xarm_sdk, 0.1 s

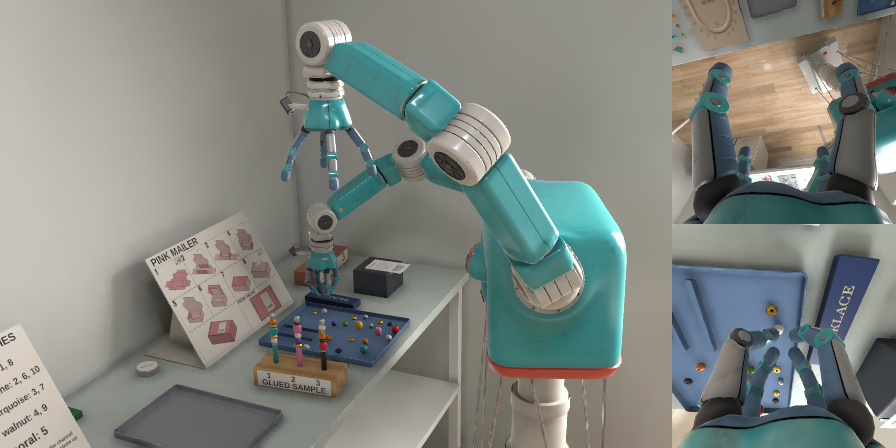R 545 -385 886, 4 -1 -100, -87 -50 -3, 19, tips 0 -17 123, 17 0 123, 0 16 123, -16 0 123. L 402 289 1399, 1 0 -100, 25 -97 1, 126, tips 0 73 123, 73 0 123, 0 -73 123, -73 0 123. Base. Camera 203 1512 1713, 15 -94 -31, -99 -14 -4
right.set_servo_cartesian([545.0, -384.6, 886.1, -178.5, -1.7, -60.1])
right.set_gripper_position(130)
right.move_thumb(0.0, -16.6, 123.3)
right.move_index(16.6, 0.0, 122.7)
right.move_middle(0.0, 16.2, 123.0)
right.move_ring(-16.4, 0.0, 122.9)
left.set_servo_cartesian([402.2, 288.8, 1398.6, 179.6, -0.5, 14.6])
left.set_gripper_position(850)
left.move_thumb(0.0, 72.7, 123.1)
left.move_index(72.8, 0.0, 123.1)
left.move_middle(0.0, -72.8, 123.1)
left.move_ring(-72.8, 0.0, 123.1)
base.move(0.0, 0.0, 0.0)

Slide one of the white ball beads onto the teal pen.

right.set_servo_cartesian([542.0, -374.6, 881.3, -180.3, 0.3, -59.1])
right.set_gripper_position(131)
right.move_thumb(0.0, -16.3, 122.7)
right.move_index(16.6, 0.0, 122.5)
right.move_middle(0.0, 16.1, 122.8)
right.move_ring(-16.3, 0.0, 122.7)
left.set_servo_cartesian([401.5, 288.6, 1398.9, 179.6, -0.5, 14.6])
